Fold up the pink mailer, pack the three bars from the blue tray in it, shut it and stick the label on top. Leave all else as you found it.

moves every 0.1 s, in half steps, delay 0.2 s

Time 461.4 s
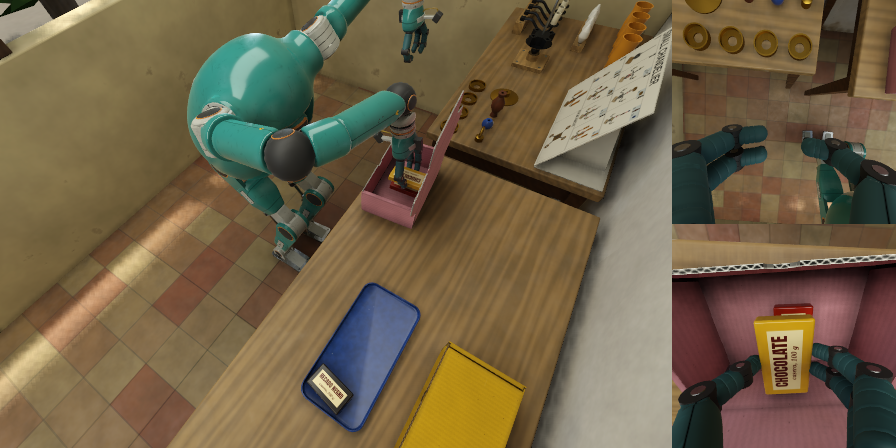C557 R536677399518598489549501587050t500468645i512536646m488535647e470607357 L549646499515598491448500415032t500525630i512476630m488476630e522617571

R500520500
hold
hold
hold
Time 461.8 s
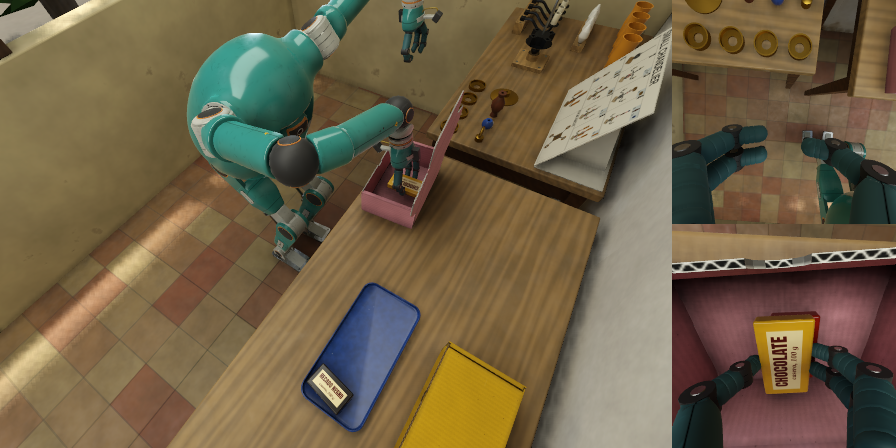C557 R535681399518598490548500588050t500468645i512535646m488535646e471609357 L549647499515598491448500415032t500525630i512476630m488476630e522616571

Rt500507499i500497500m500493499
Rt500501500i500500501m500500501
Rt500499500i500502500m500502500
Rt500498500i500503500m500503500
Rt500497499i500505500m500504499
Rt500490500i500510501m500507500
Rt500488500i500515501m500507500
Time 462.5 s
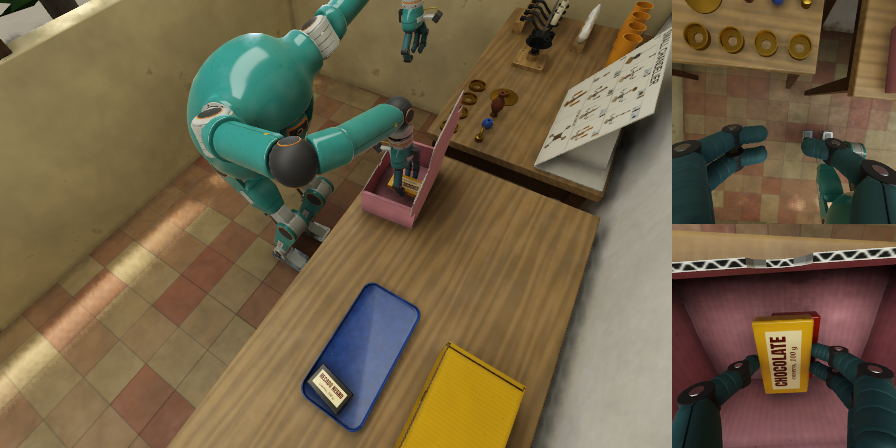C557 R535681399518598490548500588054t500465646i512536645m488537647e471609356 L549647499515598491448500415032t500525630i512476630m488476630e522616571

Rt500492500i500516501
Ri500514501m500503500
Ri500500501
Ri500494500
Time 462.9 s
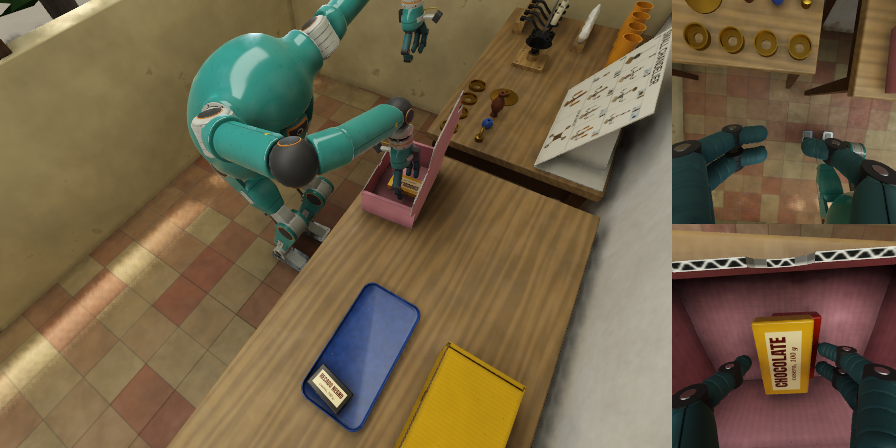C557 R535682399518598490548500588075t500454645i512550646m488544647e471609357 L549647499515598491448500415032t500525630i512476630m488476630e522616571

hold
R500498500
R500496500
R500470500
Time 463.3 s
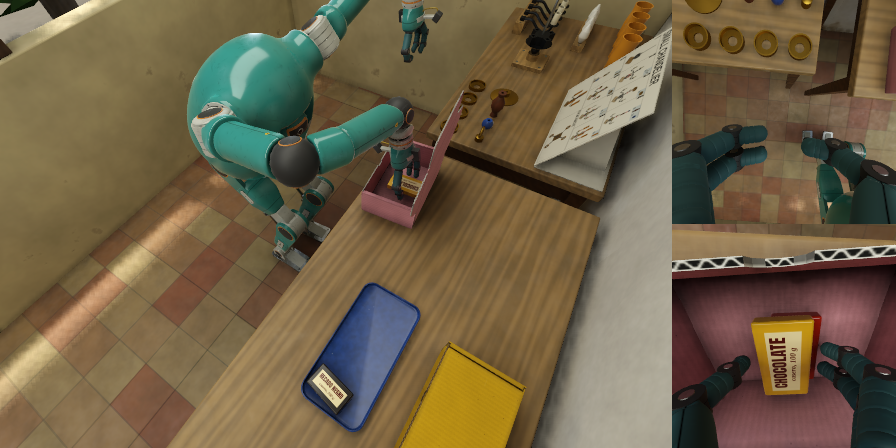C557 R535682399518598489548500587074t500454645i512546646m488545647e471609357 L549646499515598491448500415032t500525630i512476630m488476630e522616571

R500426500
R492400489e473454499
R477402472e457454486
R458428443500504500500e439468465
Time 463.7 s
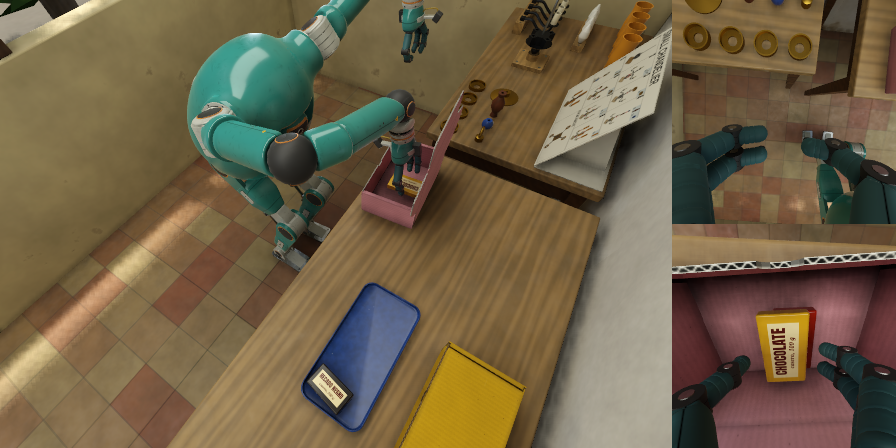C557 R535671399518598490548500587074t500454645i512546646m488545647e468603357 L549647499515598491448500415032t500525630i512476630m488476630e522617571

R436464416500506500500e418486445
R422488400499506502500e403502435
R419494393499508502500e395510437
R420496394500508500500e392514447
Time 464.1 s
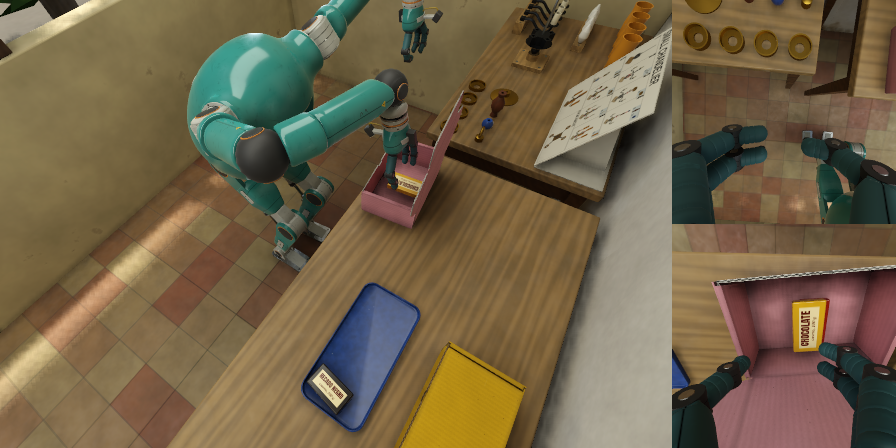C557 R524658384518598489551500586074t500454645i512546646m488545647e450599346 L549647499515598491448500415032t500525630i512476630m488476630e522617571

R421496392500508500500e392520456
R428496389499508502500e395520467
R434498386499506502500e406522477
R443500381499506502500e414522483
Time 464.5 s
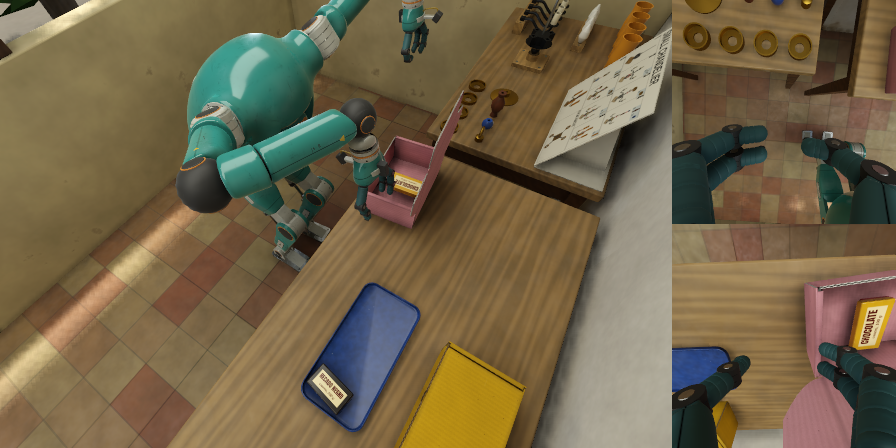C557 R507657361518598488556500583074t500454645i512546646m488545647e427603336 L549647499515598491448500415032t500525630i512476630m488476630e522617571

R452502377500508500500e432520491
R461504373500508500500
R467504371499508502500
R469504370499508502500
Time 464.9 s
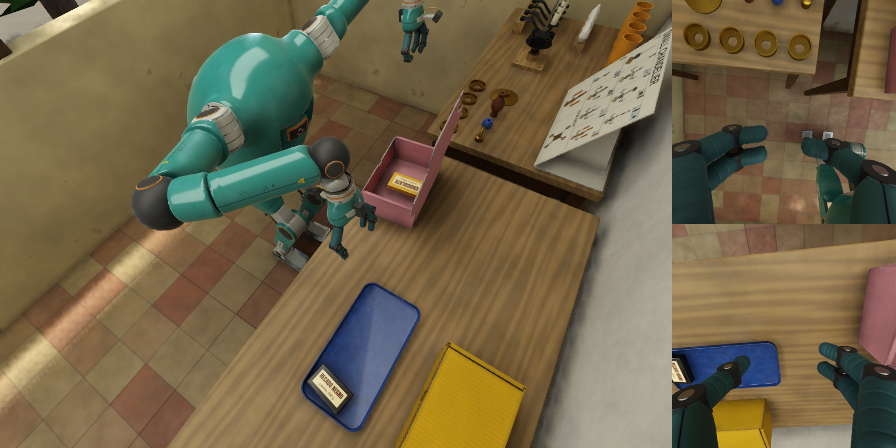C557 R495657334517598488560499580074t500454645i512546646m488545647e411608333 L549647499515598491448500415032t500525630i512476630m488476630e522617571

R472506370497508501500
R473506372498506499500
R473506372498506499500e513502498
R472508370498508499500
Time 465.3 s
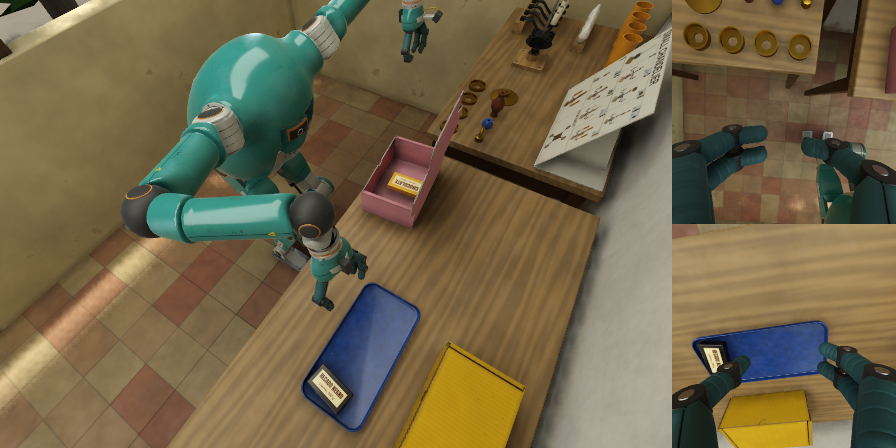C557 R489659306516598487564500577074t500454645i512546646m488545647e408611332 L549646499515598491448500415032t500525630i512476630m488476630e522617571

R474510370497508501500
R477532390499506502500
R485568417
R491570450498502499500
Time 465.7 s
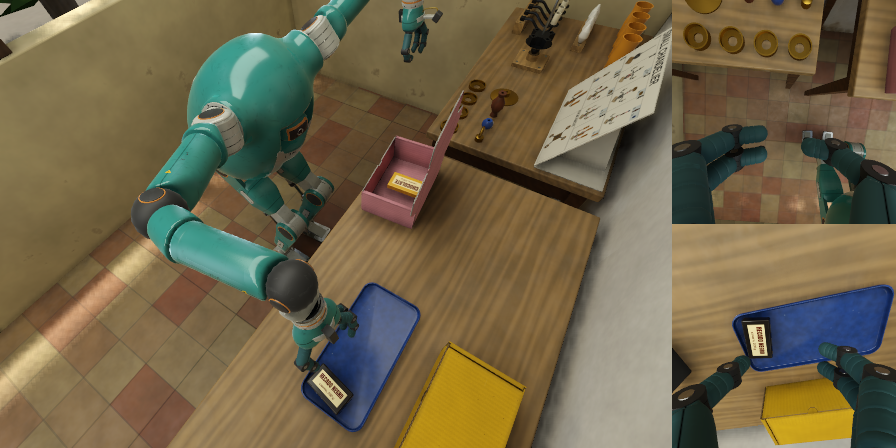C557 R482661278515598486568500573074t500454645i512546646m488545647e417614331 L549646499515598491448500415032t500525630i512476630m488476630e522617571

R497538480
hold
R502498501
hold
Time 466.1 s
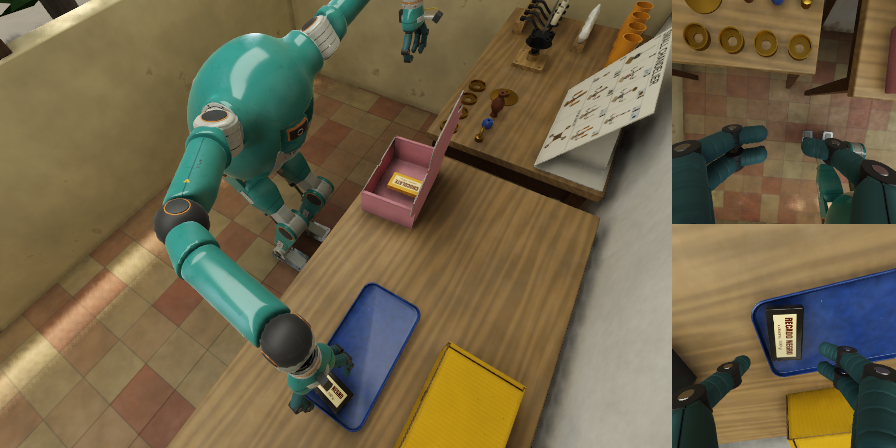C557 R480672269515598486569500572074t500454645i512545646m488545647e419618330 L549646498515598491448500415032t500525630i512476630m488476630e522617571

hold
hold
R508518506500502500500t500493500i500507500m500507500
R514536512
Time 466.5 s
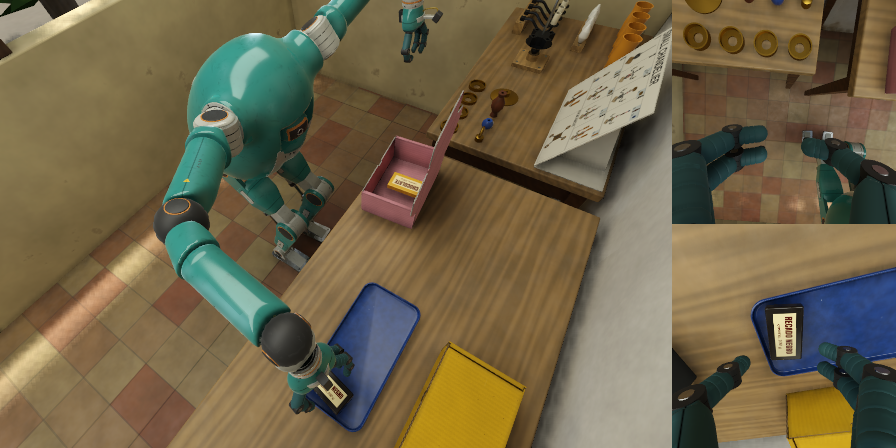C557 R480671269515598486569500572074t500454645i512545646m488545647e419618330 L549647499515598491448500415032t500525630i512476630m488476630e522617571

R512542511i500505500e497504501
R509536509500502500500
R506534506
R504532502
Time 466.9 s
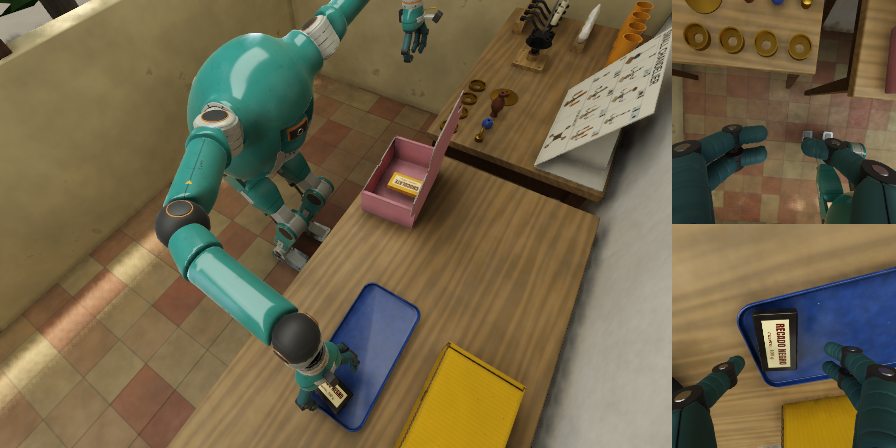C557 R483679271515598485570500571087t500447645i512551646m488551647e419619330 L549646499515598491448500415032t500525630i512476630m488476630e522616571

R500520500
hold
hold
hold
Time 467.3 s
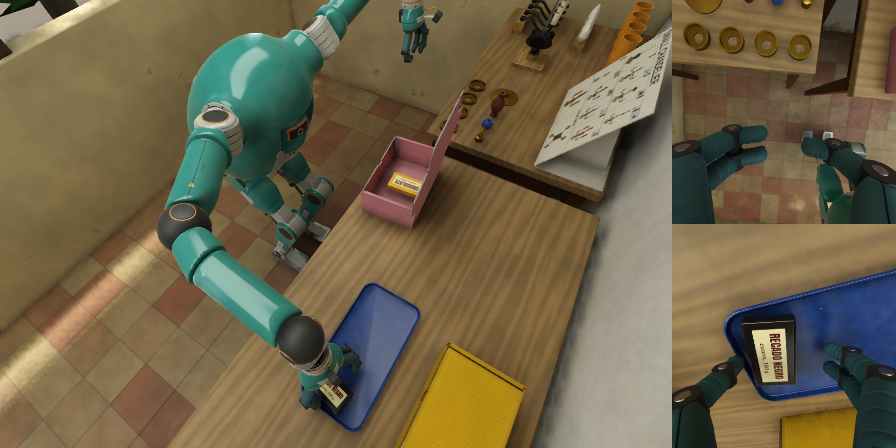C557 R483684271515598485570500571087t500447645i512551646m488551647e419620329 L549647499515598491448500415032t500525630i512476630m488476630e522616571

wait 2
Rt500508500i500495500m500495500
hold
Rt500506500i500495500m500495500
Rt500501500i500495500m500495500
Ri500495500m500495500
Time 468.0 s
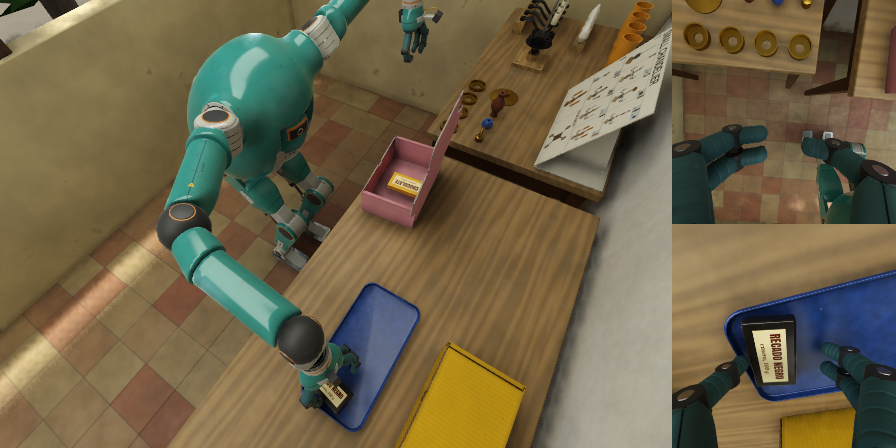C557 R483684271515598485570500571076t500454645i512547646m488547647e419620329 L549647499515598491448500415032t500525630i512476630m488476630e522616571

Rt500501500i500495500m500495500
Rt500502500i500495500m500495500
Rt500503500i500495500m500495500
Rt500505500i500495500m500495500
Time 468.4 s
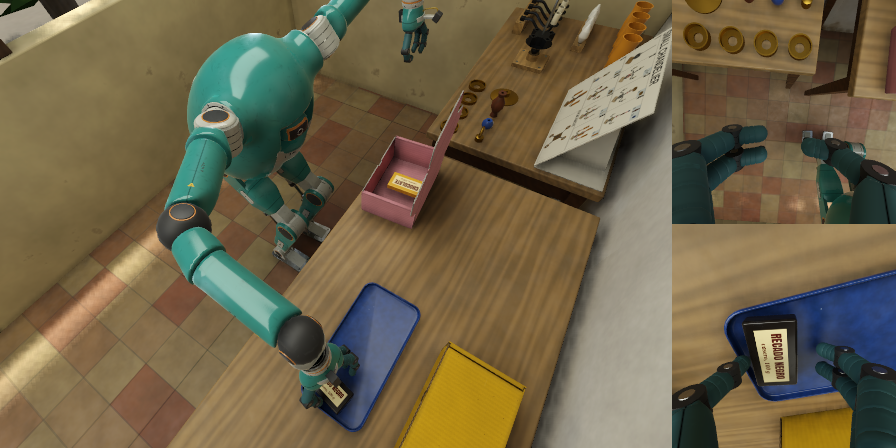C557 R483684271515598485570500571069t500455645i512541646m488541647e419620329 L549647499515598491448500415032t500525630i512476630m488476630e522616571

Rt500505500i500495500m500495500
Rt500505500i500495500m500495500
Rt500505500i500495500m500495500
Rt500505500i500495500m500495500
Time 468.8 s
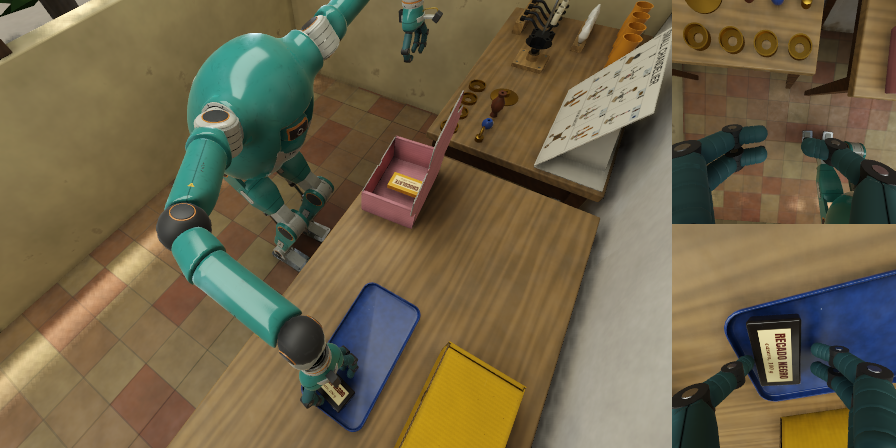C557 R483684271515598485570500571059t500460645i512536646m488536647e419620329 L549647499515598491448500415032t500525630i512476630m488476630e522616571

Rt500505500i500495500m500495500
Rt500505500i500495500m500495500
Rt500501500i500495500m500495500
Rt500503500i500498500m500498500
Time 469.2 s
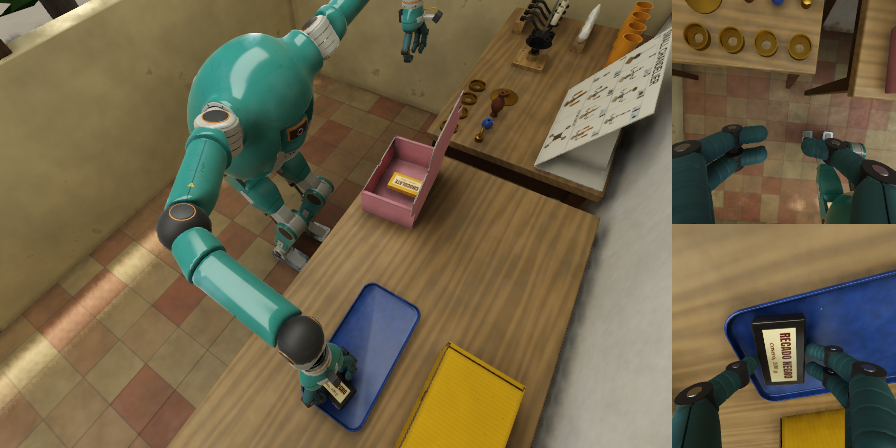C557 R483684271515598485570500571049t500464646i512530647m488530647e419620329 L549647499515598491448500415032t500525630i512476630m488476630e522616571

Rt500509499i500495499m500495499
Rt500515497i500492498m500491498
Ri500491498
Rt500515496i500489497m500489497
R500502500m500488497
hold
R500502500
R500504500
R500506500
R500508500
R500510500
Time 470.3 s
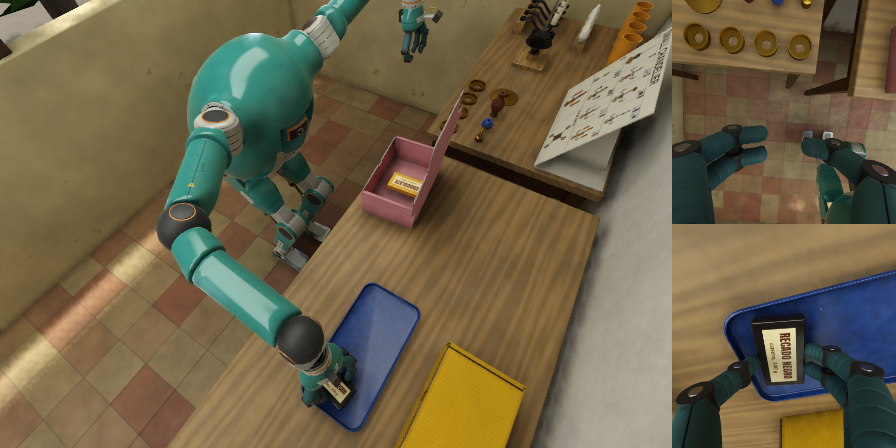C557 R483684271515598485571500571046t500466645i512529646m488529646e419621329 L549647499515598491448500415032t500525630i512476630m488476630e522616571

R500512500
R500514500
R500516500
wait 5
R498492499
R498454499
R501416503
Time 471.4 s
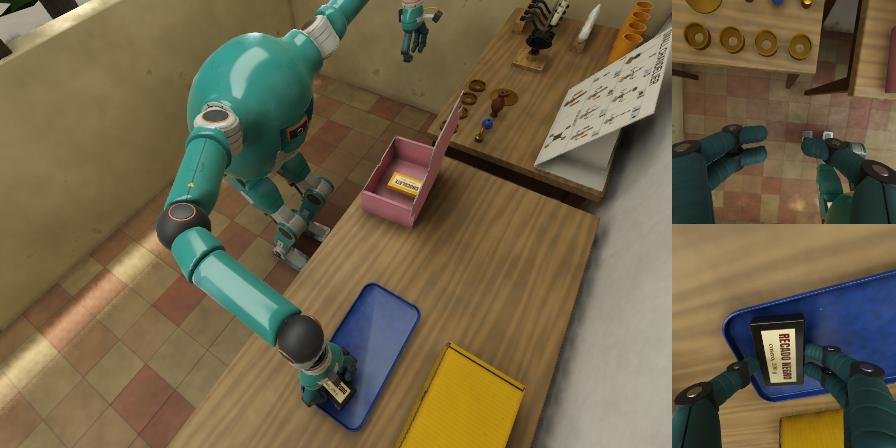C557 R483684271515598485571500571046t500465645i512529646m488529646e419621329 L549647499515598491448500415032t500525630i512476630m488476630e522617571

R502398510i500488497m500494499
R507408533498498499500e492462507
R513430568500496500500
R519454601500494500500
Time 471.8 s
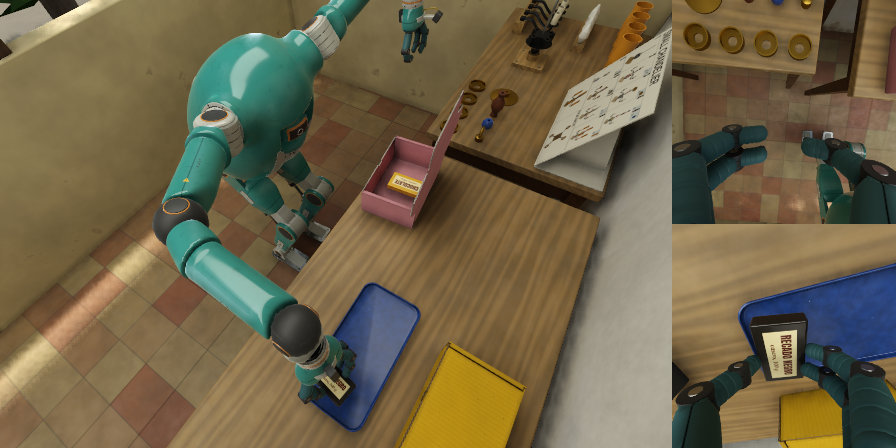C557 R483667273515598485570500571044t500467645i512530646m488526646e418614331 L549646499515598491448500415032t500525630i512476630m488476630e522616571

R522478616499494502500
R526492625500494500500
R527498628502492501500
R525498627502492501500e495488504
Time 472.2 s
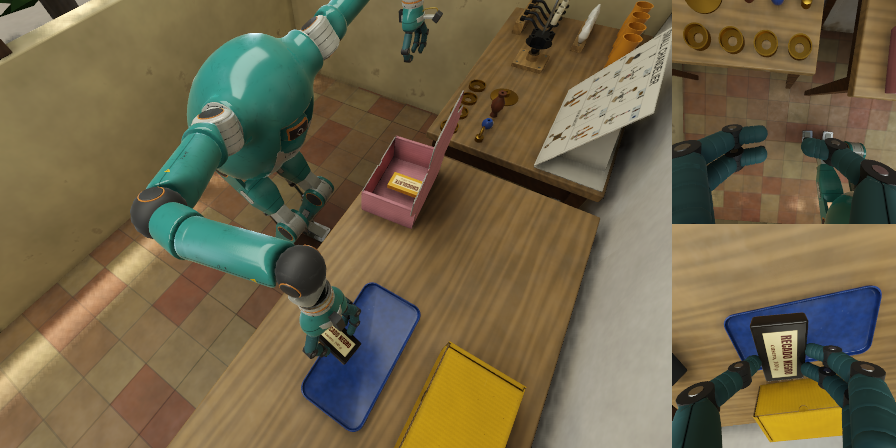C557 R488659295515598485567501574044t500467645i512530646m488526646e410611332 L549646499515598491448500415032t500525630i512476630m488476630e522616571

R525496627503492499500e504484505
R526496630503492499500e516484504
R529498629502492501500e529484504
R534498627502492501500e546482507
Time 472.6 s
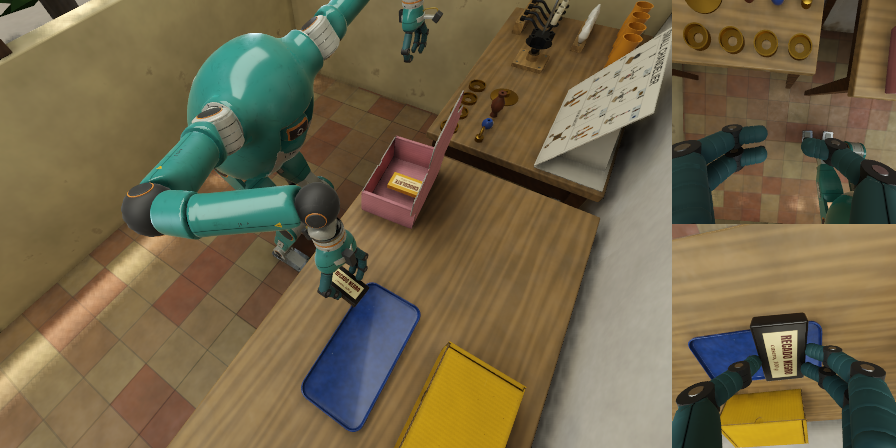C557 R493658323516598486563501578044t500467645i512530646m488526646e411608333 L549646499515598491448500415032t500525630i512476630m488476630e522616571

R542500622502492501500e562482508
R551500618502492501500e577478514
R561502612503492499500e586476521
R570504610501492498500e599478530
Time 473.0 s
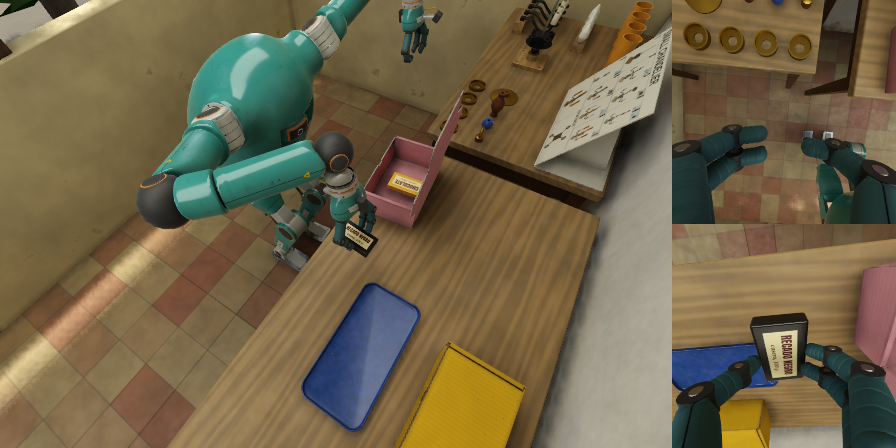C557 R501657351516598487558501581044t500467645i512530646m488526646e424604335 L549646499515598491448500415032t500525630i512476630m488476630e522616571

R575506606500494500500e606482539
R579506603500492500500e606486548
R580506601503492499500e604494556
R579504603503492499500e599496564
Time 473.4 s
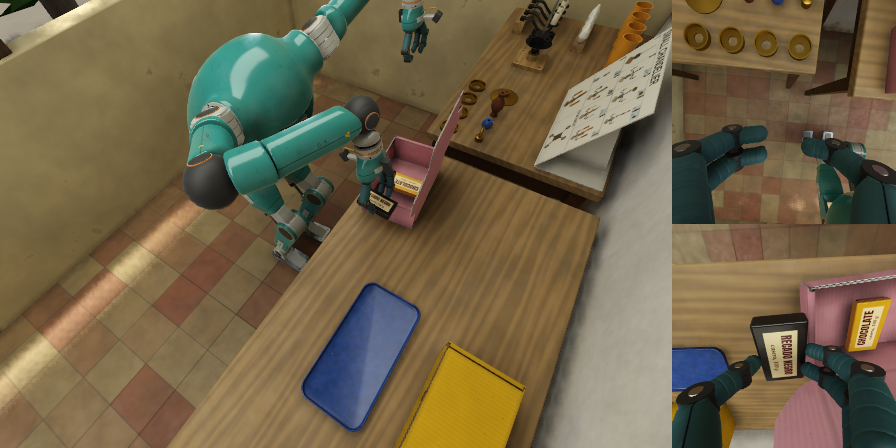C557 R517658375517598488554501584044t500467645i512530646m488526646e447599344 L549646499515598491448500415032t500525630i512476630m488476630e522616571

R577506602500492500500e595496573
R560504579
R528500537501498498500
hold
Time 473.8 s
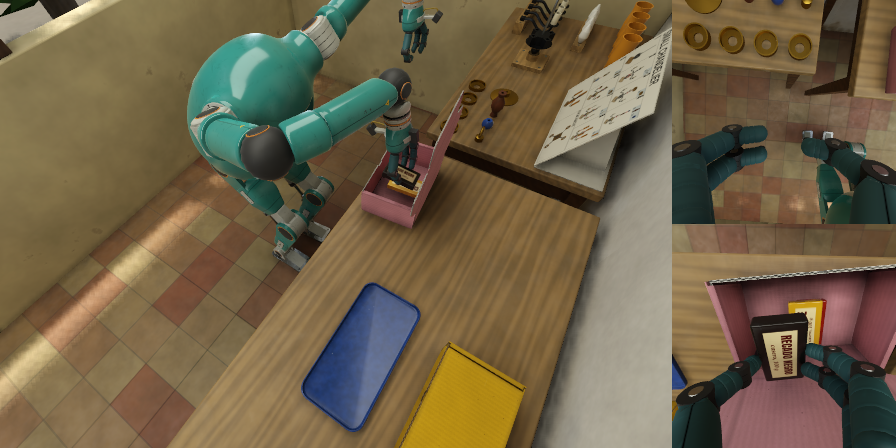C557 R534660397517598489549501587044t500467645i512530646m488526646e467599358 L549646499515598491448500415032t500525630i512476630m488476630e522616571

hold
R499500497
hold
hold
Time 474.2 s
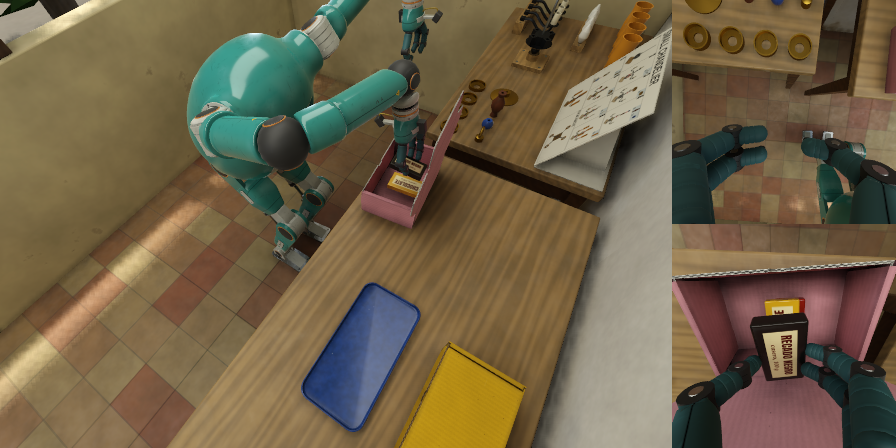C557 R536660399518598490549500587044t500467645i512530646m488526646e467599359 L549646498515598491448500415032t500525630i512476630m488476630e522616571

hold
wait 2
R500544500500498500500
R499584502
R498578499
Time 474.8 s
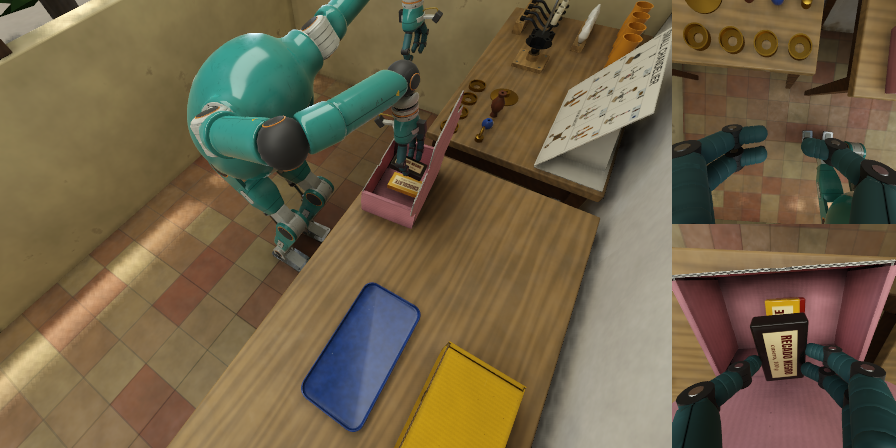C557 R536661399518598490548500588044t500467645i512530646m488526646e468601358 L549646499515598491448500415032t500525630i512476630m488476630e522616571

R500548500e505516496
R499524502
hold
hold
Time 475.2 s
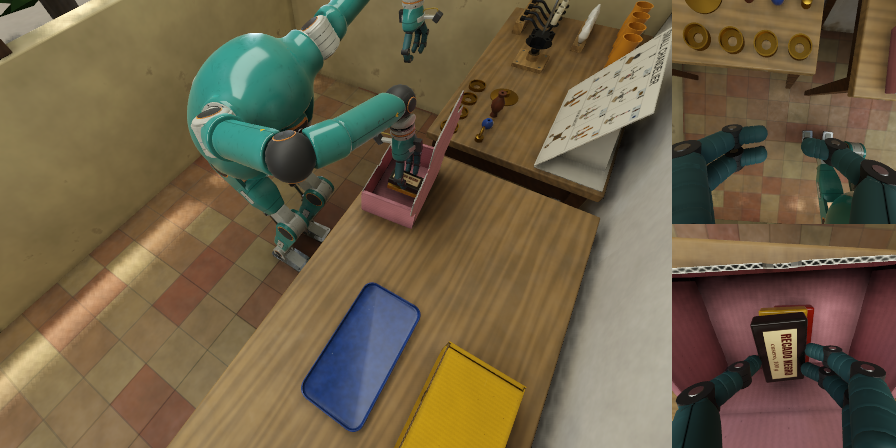C557 R536675399519598490548500588044t500467645i512530646m488526646e469606357 L549646499515598491448500415032t500525630i512476630m488476630e522616571

Rt500510498i500490498m500496499
Rt500503500i500497500m500499500
Rt500499500i500501500m500501500
Rt500498500i500502500m500503500
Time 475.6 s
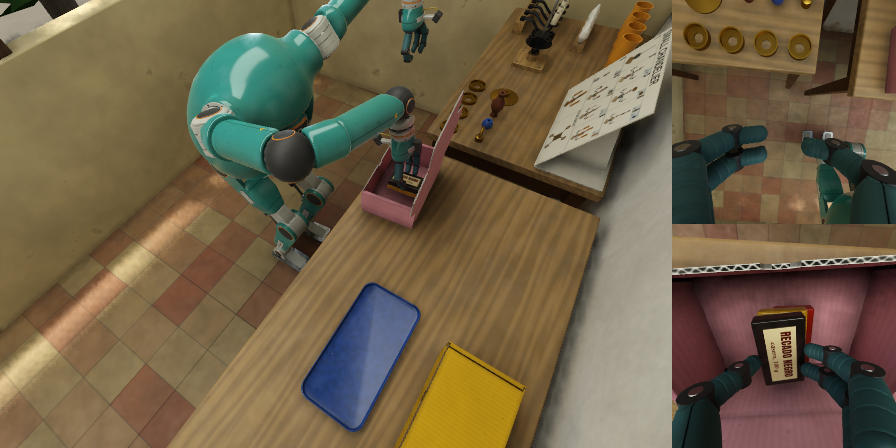C557 R536675399519598490548500588045t500466645i512530646m488526645e469606357 L549647499515598491448500415032t500525630i512476630m488476630e522616571

Rt500498500i500504500m500505501
Rt500497500i500504500m500506501
Rt500495500i500506500m500513502
Rt500496500m500514501
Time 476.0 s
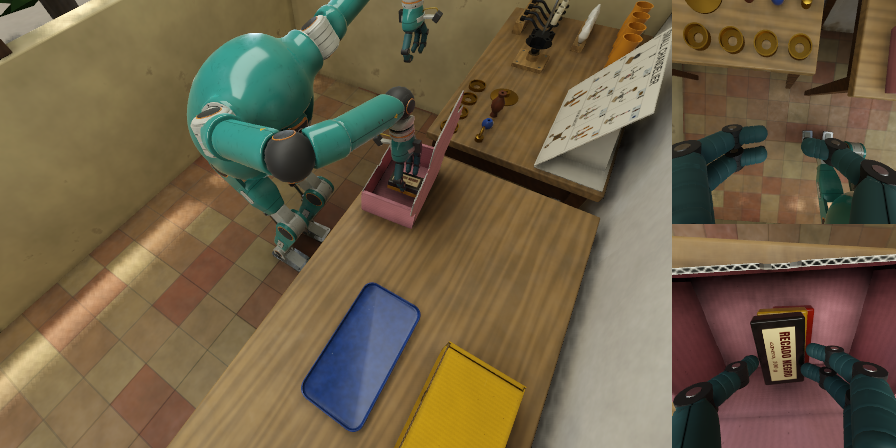C557 R535675399519598490548500588051t500463645i512533646m488528645e469606357 L549647499515598491448500415032t500525630i512476630m488476630e522616571

Rt500499500m500508500
Rt500501500m500502500
R500492500m500499500
R500450500
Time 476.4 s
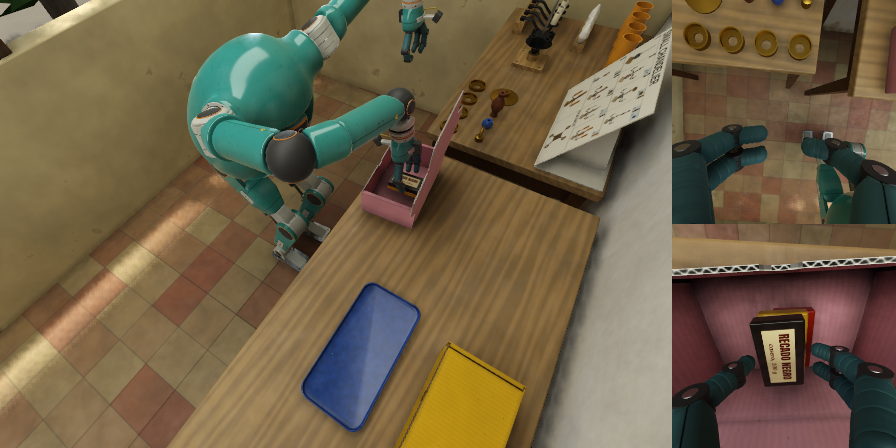C557 R535676399518598490548500588061t500460645i512537646m488539646e470606357 L549646499515598491448500415032t500525630i512476630m488476630e522616571

R495408497
R470396488501500503500e463452494
R444406477502500505500e445454480
R422420468505500507500e431464468
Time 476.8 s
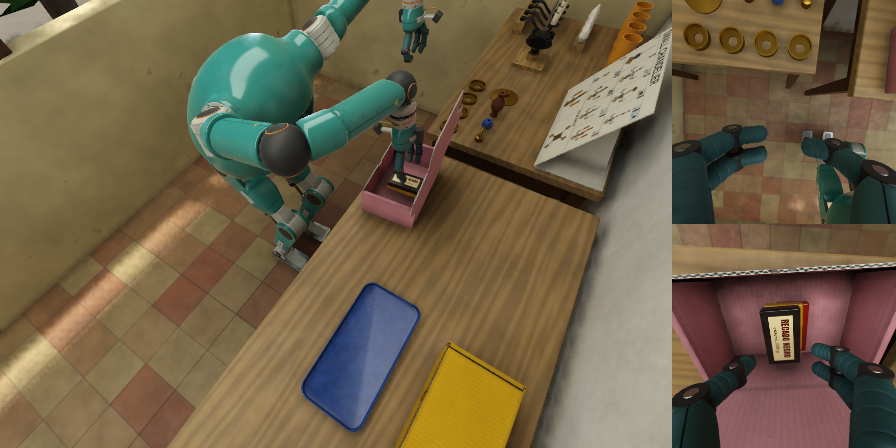C557 R533660398517598490548500588060t500460645i512538646m488539646e465599357 L549647499515598491448500415032t500525630i512476630m488476630e522616571

R416438466504500509500
R444464477503500506500
R480488494
hold
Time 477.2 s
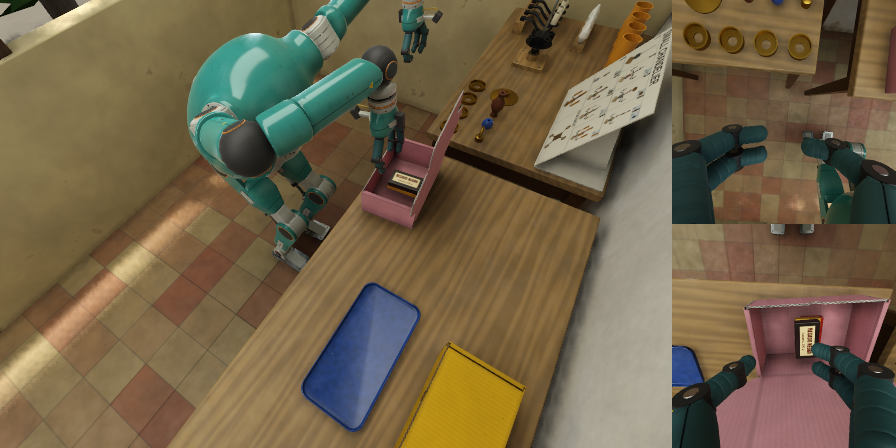C557 R517646392513599493548500588060t500460645i512538646m488539646e452594350 L549646499515598491448500415032t500525630i512476630m488476630e522617571

R502502501
hold
B498496501
B495489502
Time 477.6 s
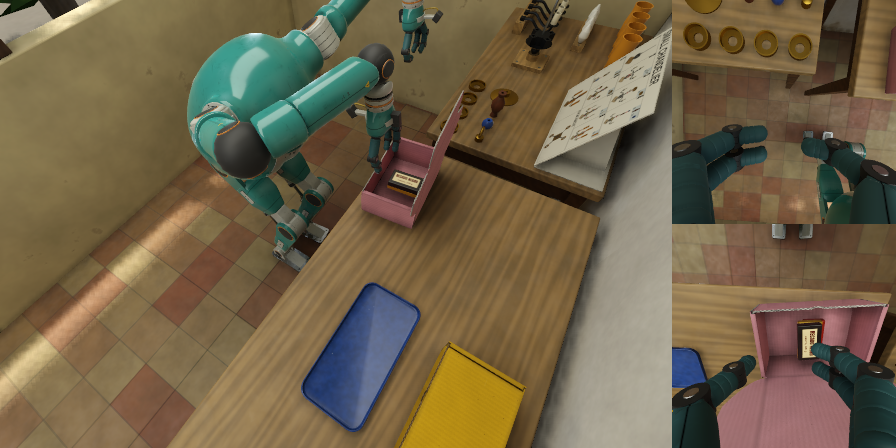C557 R517646392513599493548500588060t500460645i512538646m488539646e452594350 L549646499515598491448500415032t500525630i512476630m488476630e522617571

B492482504
B489476505
B486471506
B484468507
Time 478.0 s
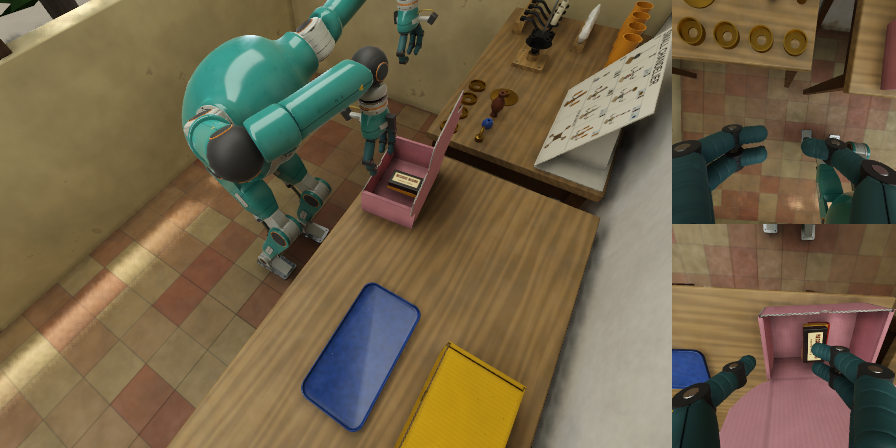C557 R512646389512599494547500588060t500460645i512538646m488539646e447594346 L542647496515598491449500414032t500525630i512476630m488476630e515617568

B484468508
B485468507
B486470506
B488474506
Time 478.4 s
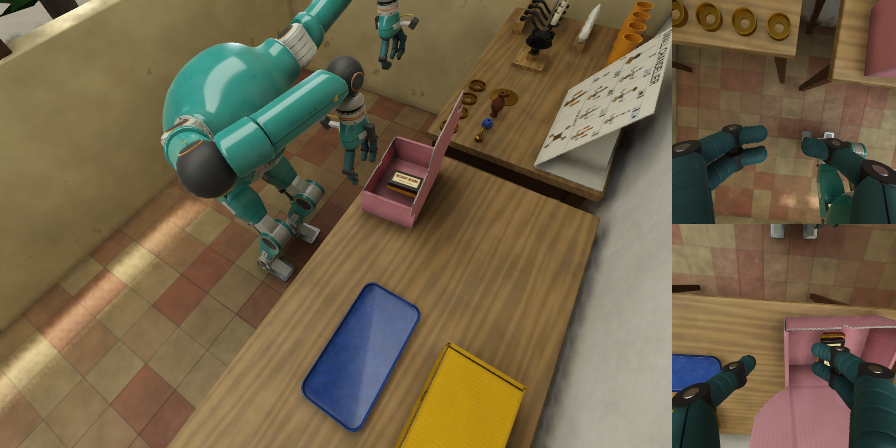C557 R500646382513599494545500589060t500460645i512538646m488539646e436594338 L528646490515598491451500413032t500525630i512476630m488476630e499617562

B490479505
R502500501 B493486503
B497493502
hold
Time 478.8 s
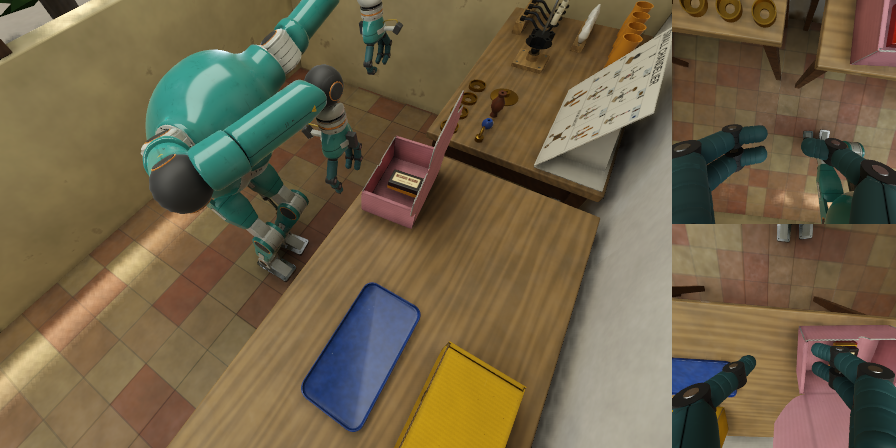C557 R492646377513599494543500590060t500460645i512538646m488539646e429594332 L519646485516598492452500412032t500525630i512476630m488476630e489617557

hold
hold
hold
hold
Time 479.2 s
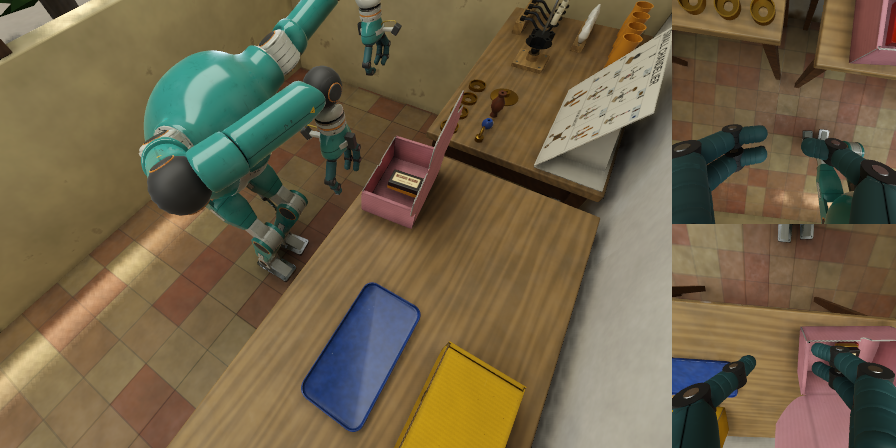C557 R493646377513599494543500590060t500460645i512538646m488539646e429594332 L519647486515598492452500412032t500525630i512476630m488476630e489617557

hold
R501500498501496498500t500501500i500499500m500499500 L506500494498504499500
R510498485503478486500t500509500i500491500m500491500 L529496463495524497500
R519496469506458472500t500512500i500488500m500488500 L554494429489546494500
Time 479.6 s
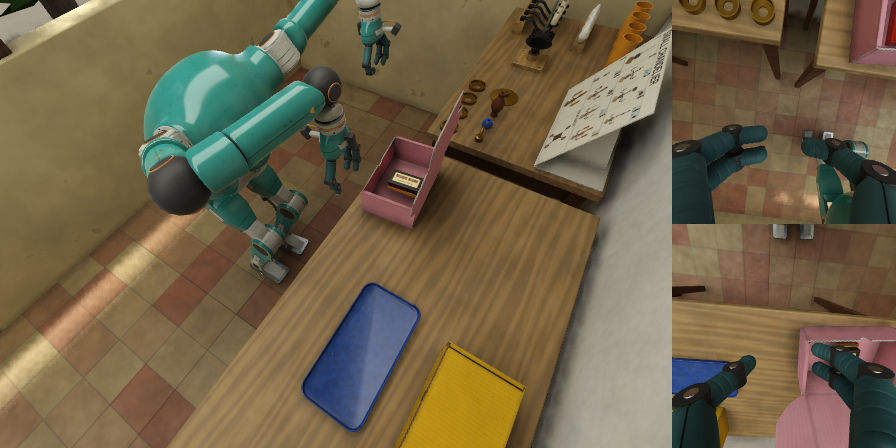C557 R493646377513599494542499591060t500461645i512537646m488538646e429594332 L519646485516598491451500413032t500525630i512476630m488476630e489616557

R522496462507448465500t500512500i500488500m500488500 L567492413486556492500
R523496460505446464500t500503500i500498500m500497500 L569492412486556492500
R524494463505448464500t500511497i500492498m500492498e442534460 L568492414486556492500
R529496463506448467500t500502500i500499500m500498500 L568492414484556492500
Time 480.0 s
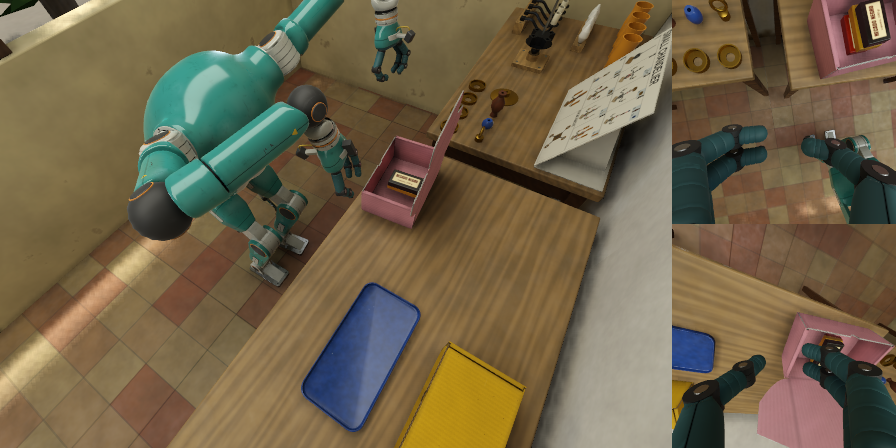C557 R498645370536593508506489599037t500473645i512526646m488527646e418601321 L533645467513596477422496438032t500525630i512476630m488476630e498611548

R532498461506446467500t500510498i500493499m500493499 L568490419484558492500
R536500458504444468500t500498501i500501501m500500501 L567490425487558491500
R541498456501444469500t500497501 L567490429490558488500
R549500456501444469500 L569488435493560487500
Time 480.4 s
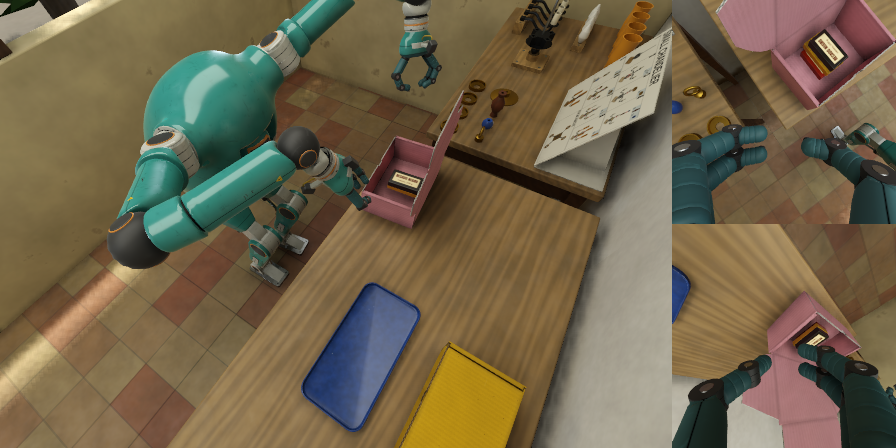C557 R505644362550581530464488593025t500480644i512522646m488522646e409610315 L547642449505593462403496477032t500525630i512476630m488476630e508608534

R555504457498442470500 L567486443494562486500
R558504454495442470500e551538507 L564486448496562486500
R560504455494444472500 L561484453496558486500
R557504458495448475500 L559486457496554486500
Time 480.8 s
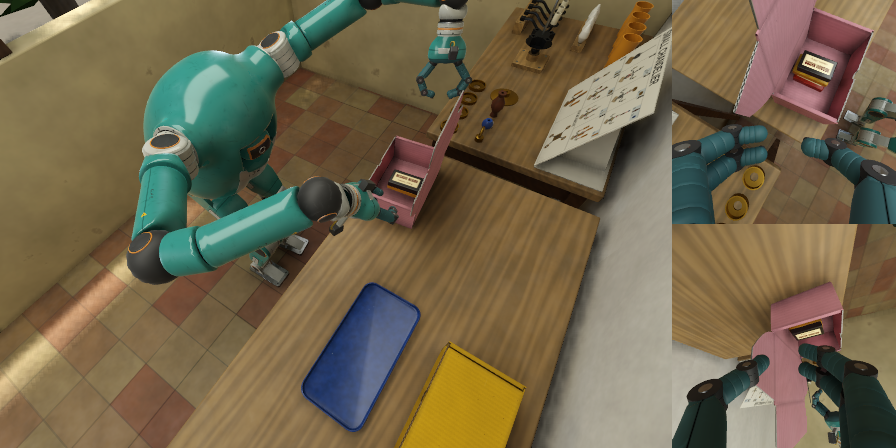C557 R517644353549570552427501569031t500475645i512524646m488523646e416620314 L561639436495591458403505523032t500525630i512476630m488476630e518608515

R537504472498466483500 L540490472498536490500
R515502490498488492500
L501496503
hold
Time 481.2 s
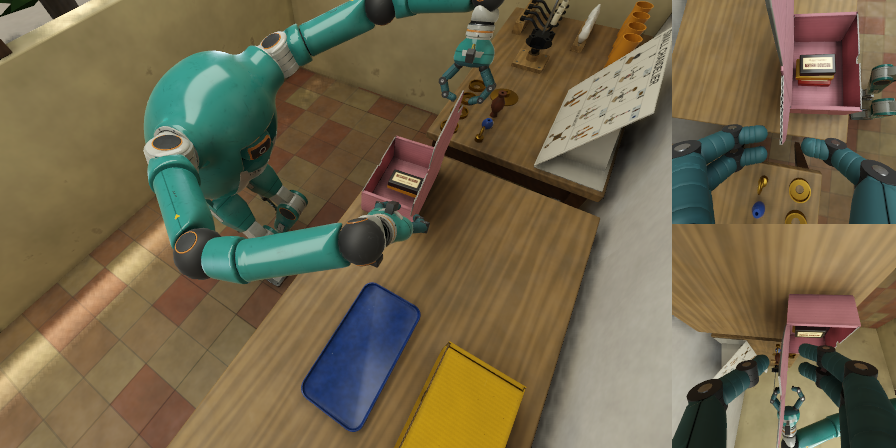C557 R525645347543565563413512547031t500475645i512524646m488523646e428625319 L570638429489591459413511548032t500525630i512476630m488476630e522609499

R501500498500500500500
hold
hold
hold
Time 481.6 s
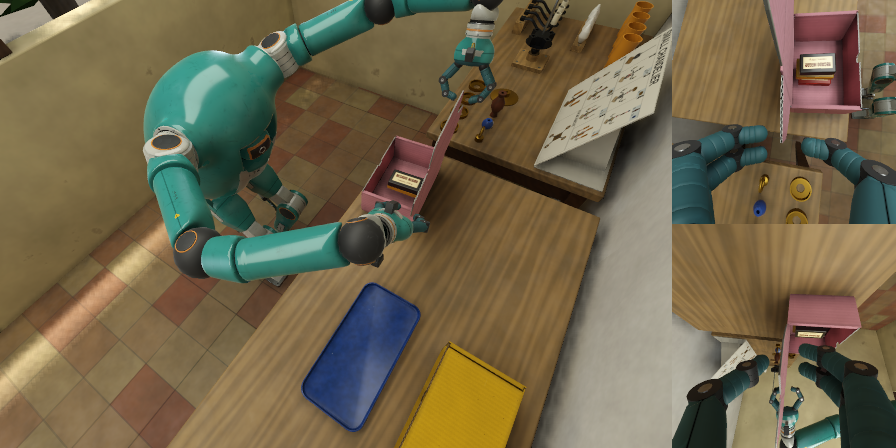C557 R525645347543565562413512547031t500475645i512524646m488523646e428625319 L570637430490591459413512547032t500525630i512476630m488476630e522609500

L500500500
hold
L502500501
hold
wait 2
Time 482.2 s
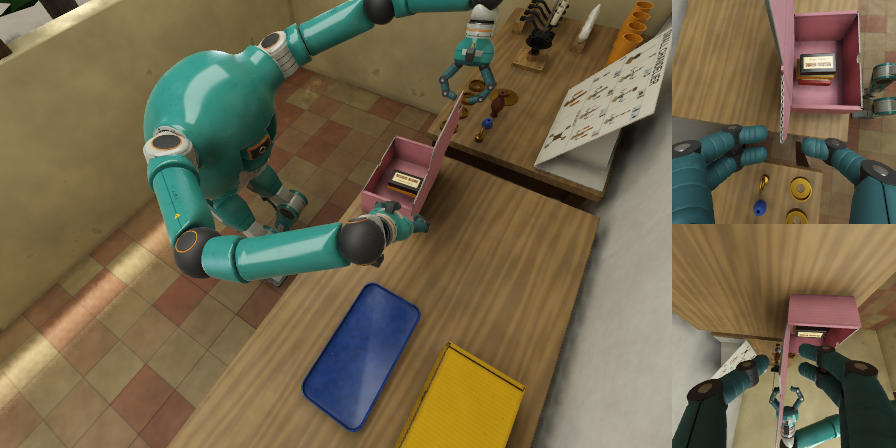C557 R525645347543565562413512547031t500475645i512524646m488523646e428625319 L570637430490591459413512547032t500525630i512476630m488476630e522609500

R512514516500502500500t500504500i500496500m500495500 L494520486498502499500t500494499i500505500m500505500
R526528532 L489542474
R529534536t500504500i500496500m500495500 L491548475t500495500m500505500e504512505
R522530530t500504500i500496500m500495500 L495540479i500505500m500505500
